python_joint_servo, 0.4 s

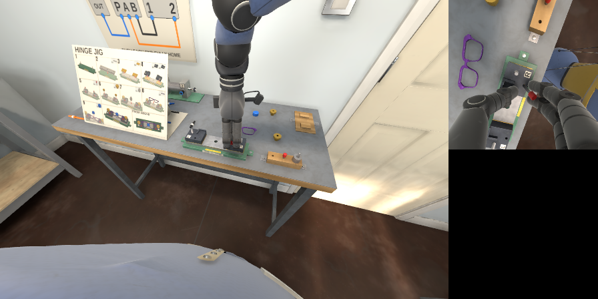R joints 141 3 -112 123 -47 36 11, 470 142 71, -5 -5 -100, -93 -36 6, 16, tips 0 -21 177, 15 18 178, -15 18 178. Torso joints 463. Base. Camera 127 28 426, 61 25 -75, 38 -93 0
arm.servo_j([2.453, 0.056, -1.958, 2.144, -0.820, 0.633, 0.189])
arm.gripper.move(0.016)
arm.move_thumb(0.000, -0.021, 0.177)
arm.move_index(0.015, 0.018, 0.178)
arm.move_middle(-0.015, 0.018, 0.178)
torso.move(0.463)
base.move(0.000, 0.000, 0.000)

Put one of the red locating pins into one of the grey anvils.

arm.servo_j([2.459, 0.070, -1.958, 2.175, -0.794, 0.585, 0.213])
arm.gripper.move(0.025)
arm.move_thumb(0.000, -0.025, 0.177)
arm.move_index(0.015, 0.023, 0.178)
arm.move_middle(-0.015, 0.023, 0.178)
